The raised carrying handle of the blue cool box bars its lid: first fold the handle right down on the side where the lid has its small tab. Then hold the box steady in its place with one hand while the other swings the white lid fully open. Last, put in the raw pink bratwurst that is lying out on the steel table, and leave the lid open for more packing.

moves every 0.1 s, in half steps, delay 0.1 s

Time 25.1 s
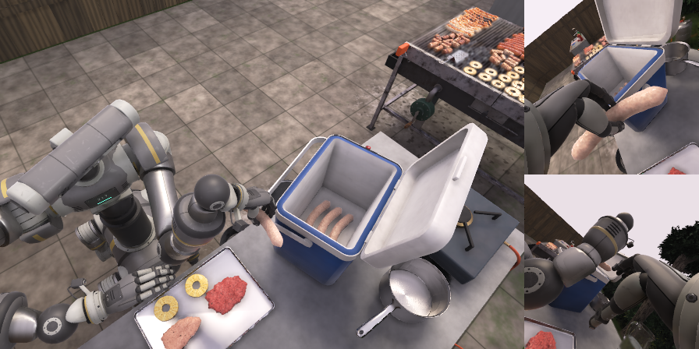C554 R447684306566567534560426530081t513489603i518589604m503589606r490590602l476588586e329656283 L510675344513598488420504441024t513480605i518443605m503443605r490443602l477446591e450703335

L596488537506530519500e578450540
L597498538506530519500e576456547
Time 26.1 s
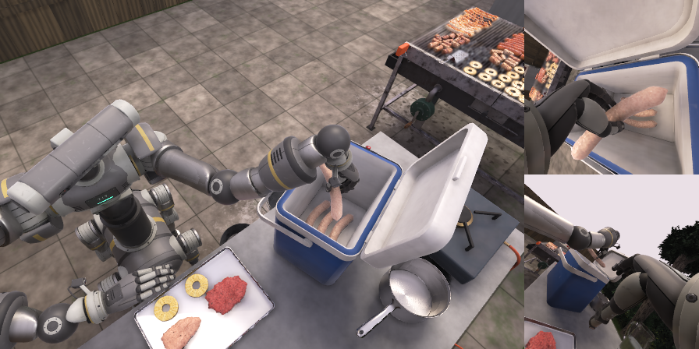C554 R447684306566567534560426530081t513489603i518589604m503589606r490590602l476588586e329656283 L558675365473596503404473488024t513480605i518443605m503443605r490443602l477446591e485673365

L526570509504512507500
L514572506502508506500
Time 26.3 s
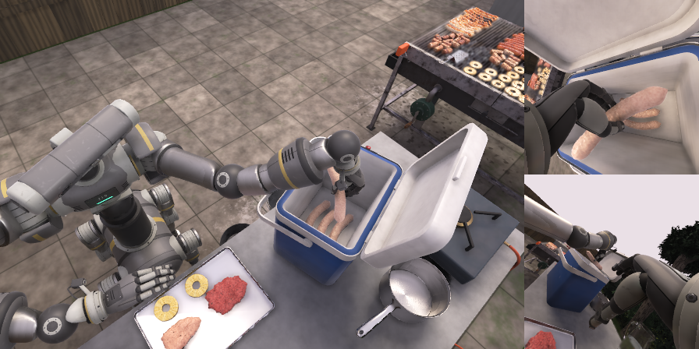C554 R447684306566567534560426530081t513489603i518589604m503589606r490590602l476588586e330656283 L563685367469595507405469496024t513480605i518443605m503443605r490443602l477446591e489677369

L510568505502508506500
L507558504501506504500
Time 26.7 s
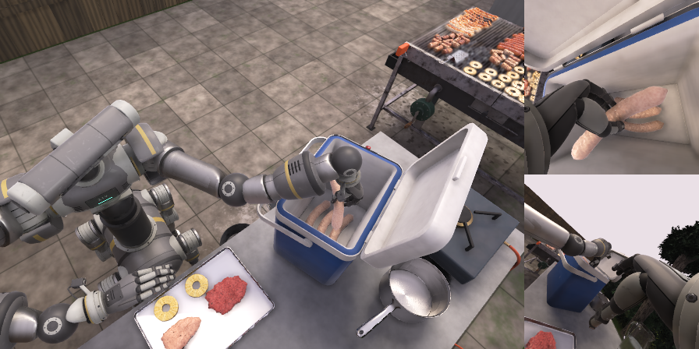C554 R447684306566567534560426530081t513489603i518589604m503589606r490590602l476588586e329656283 L566699368465593510406465500024t513480605i518443605m503443605r490443602l477446591e490685368

hold
hold
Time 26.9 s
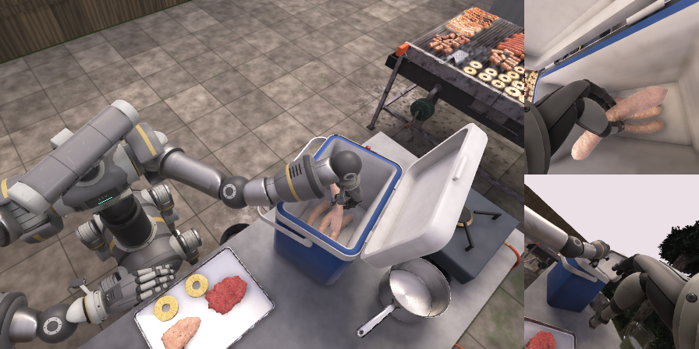C554 R447684306566567534560426530081t513489603i518589604m503589606r490590602l476588586e329656283 L566701368465593510407464501024t513480605i518443605m503443605r490443602l477446591e490686368

hold
hold
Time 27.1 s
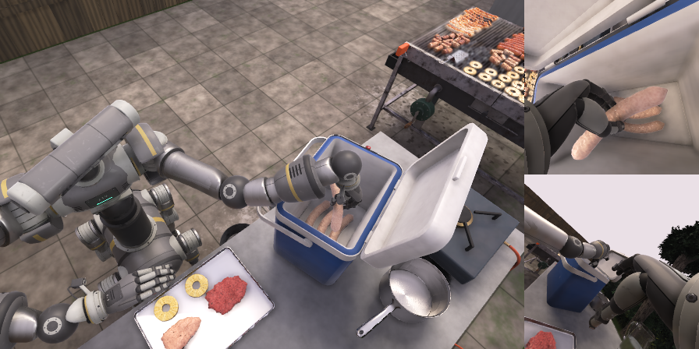C554 R447684306566567534560426530081t513489603i518589604m503589606r490590602l476588586e329656283 L566700368465593510406465501024t513480605i518443605m503443605r490443602l477446591e490686368

Le491484490
Lm501504498r499502499e483468486
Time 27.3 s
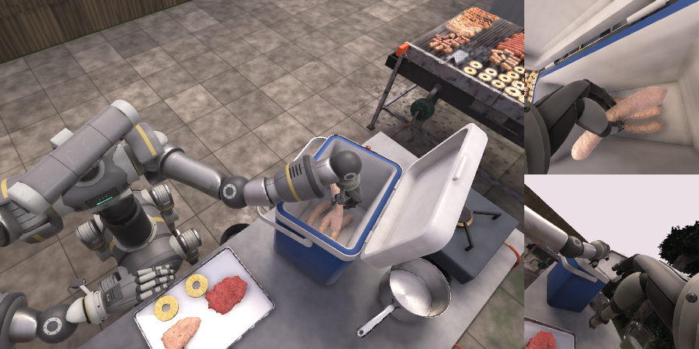C554 R447684306566567534560426530081t513489603i518589604m503589606r490590602l476588586e329656283 L566701368465593510407465500024t513480605i518443605m503443605r490443602l477446591e489684367

Le482460487
Le483460490
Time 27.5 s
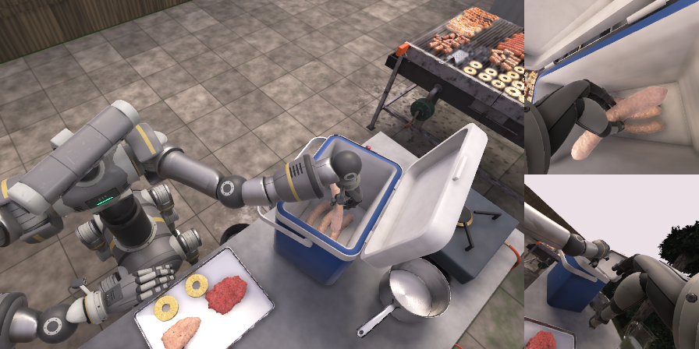C554 R447684306566567534560426530081t513489603i518589604m503589606r490590602l476588586e329656283 L566700368465593510406465500024t513480605i518443605m503443605r489443602l477446591e488682366

Le484462494
Le485460498
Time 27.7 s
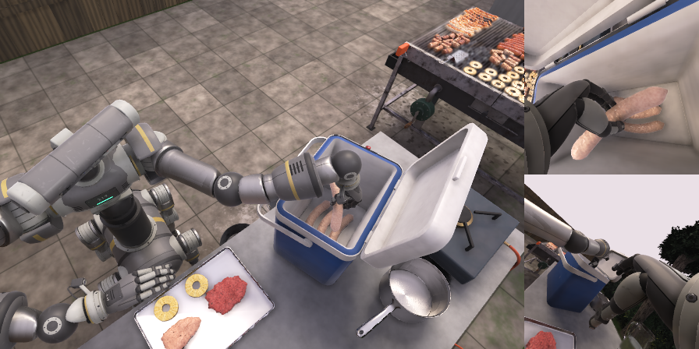C554 R447684306566567534560426530081t513489603i518589604m503589606r490590602l476588586e329656283 L566701368465593510407464501024t513480605i518443605m504443605r489443602l477446591e487678365

Le486458502
Le487460506
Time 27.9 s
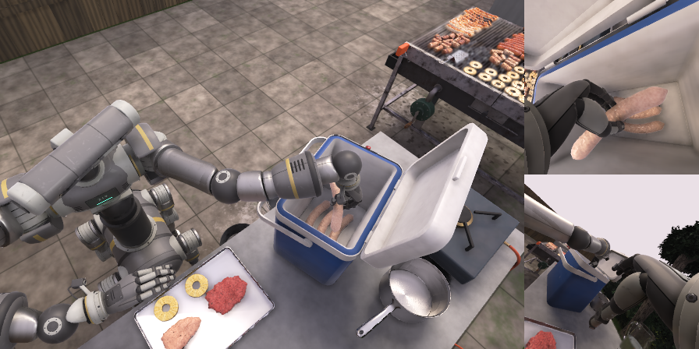C554 R447684306566567534560426530081t513489603i518589604m503589606r490590602l476588586e329656283 L566701368465593510407464501024t513480605i518443605m504443605r489443602l477446591e485674365

Le491460511
Le492460515
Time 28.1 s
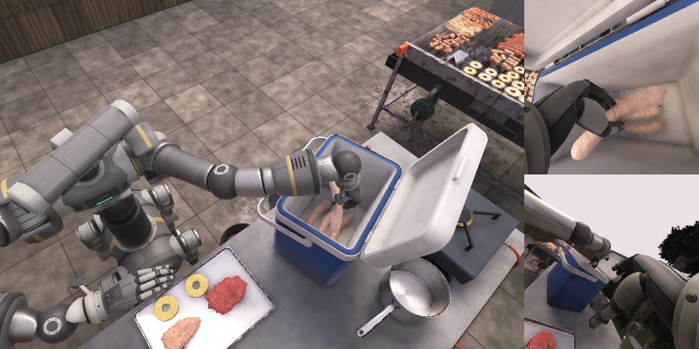C554 R447684306566567534560426530081t513489603i518589604m503589606r490590602l476588586e329656283 L566701368465593510407464501024t513480605i518443605m504443605r489443602l477446591e483667366

Le492462517
Le495464518
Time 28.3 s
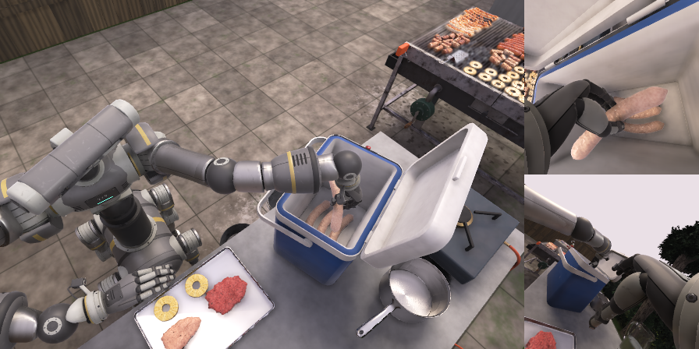C554 R447684306566567534560426530081t513489603i518589604m503589606r490590602l476588586e329656283 L566700368465593510406465501024t513480605i518443605m504443605r489443602l477446591e482663368

Le496466522
Le497468524
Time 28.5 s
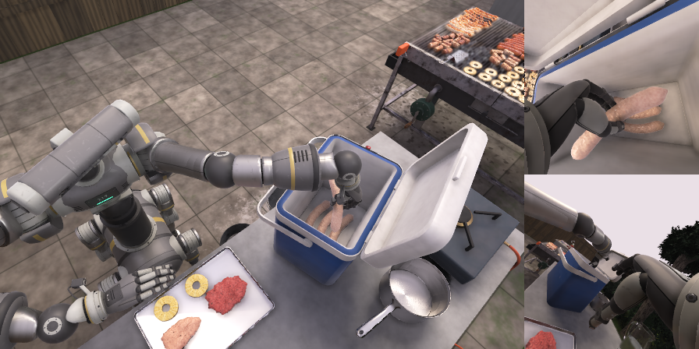C554 R447684306566567534560426530081t513489603i518589604m503589606r490590602l476588586e329656283 L566701368465593510407464501024t513480605i518443605m504443605r489443602l477446591e482661369

Le498468530
Le501472531
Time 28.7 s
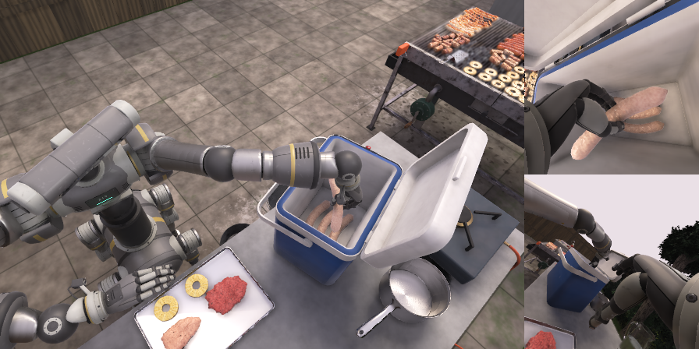C554 R447684306566567534560426530081t513489603i518589604m503589606r490590602l476588586e329656283 L566701368465593510406465501024t513480605i518443605m504443605r489443602l477446591e482657372

Le503476530
Le503480530
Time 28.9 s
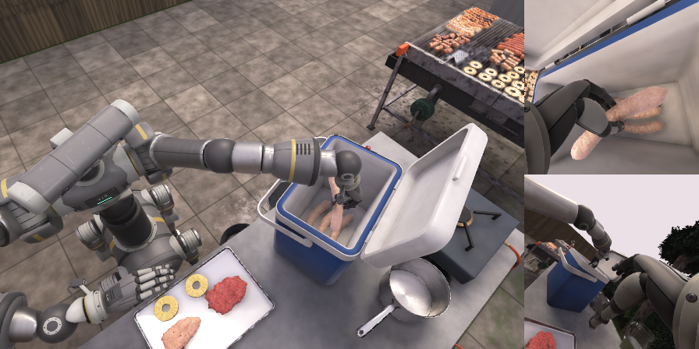C554 R447684306566567534560426530081t513489603i518589604m503589606r490590602l476588586e329656283 L566700368465593510407465501024t513480605i518443605m504443605r489443602l477446591e482654375

hold
Le501494512
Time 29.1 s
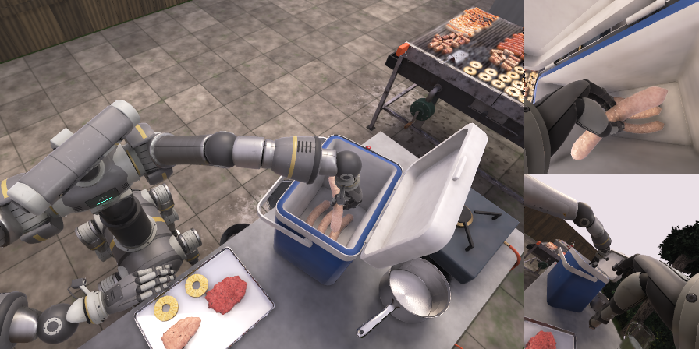C554 R447684306566567534560426530081t513489603i518589604m503589606r490590602l476588586e329656283 L566701368465593510406465501024t513480605i518443605m504443605r489443602l477446591e482652378

hold
L500498500
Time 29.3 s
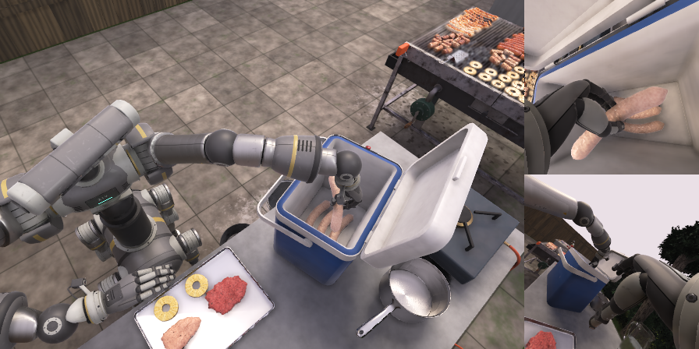C554 R447684306566567534560426530081t513489603i518589604m503589606r490590602l476588586e329656283 L566700368465593510406465501024t513480605i518443605m504443605r489443602l477446591e483651380

hold
L500504500
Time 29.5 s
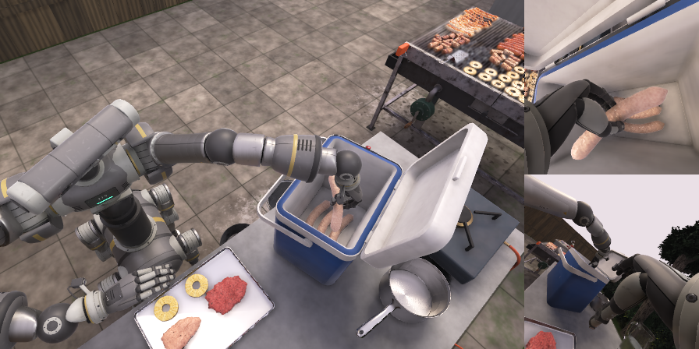C554 R447684306566567534560426530081t513489603i518589604m503589606r490590602l476588586e329656283 L566700368465593510406465500024t513480605i518443605m504443605r489443602l477446591e483651380

L497530503501500502500
L493560504502500506500e502524470
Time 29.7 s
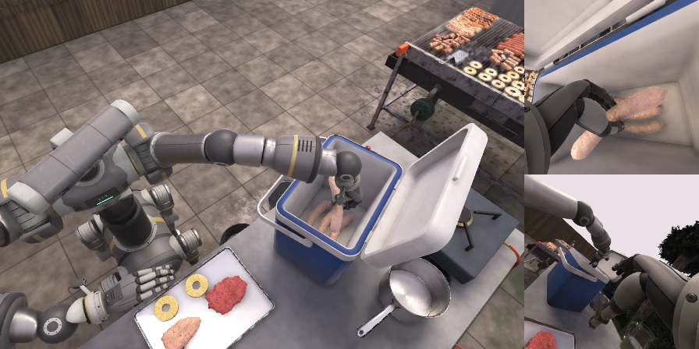C554 R447684306566567534560426530081t513489603i518589604m503589606r490590602l476588586e329656283 L566703368464593510407464500024t513480605i518443605m504443605r489443602l477446591e483652379

L493584506503500510500t500487497r501501500e502544458
L493592506503498510500e507550460
